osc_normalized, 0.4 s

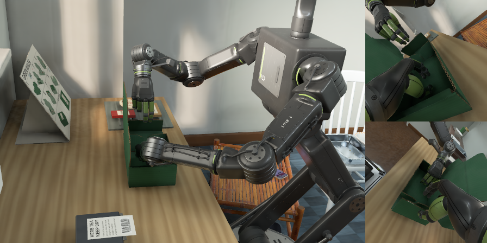R 483 -138 141, -2 -8 -100, 7 99 -8, 46, tips 15 16 124, 23 76 125, 6 77 125, -10 41 62, -22 40 56. L 489 20 23, 0 -31 -95, 2 95 -31, 24, tips 16 -28 123, 24 -67 125, 6 -67 125, -10 -40 66, -21 -39 60. Base. Camera 699 1161 739, -24 -87 -42, -97 23 7

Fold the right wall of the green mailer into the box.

[-0.030, -0.199, 0.069, 0.437, -0.029, -0.013, 0.07, 0.000, 0.000, 0.000, 0.000, 0.000, 0.000, 0.000, 0.000, 0.000, 0.000, 0.003, 0.014, -0.004, 0.000, 0.006, -0.001, -0.002, 0.000, 0.000, 0.000, 0.000, 0.06, 0.004, 0.007, -0.004, 0.000, 0.000, 0.000, 0.000, 0.000, 0.000, 0.000, 0.000, 0.000, 0.000, 0.000, 0.000, 0.000, 0.000, 0.000]
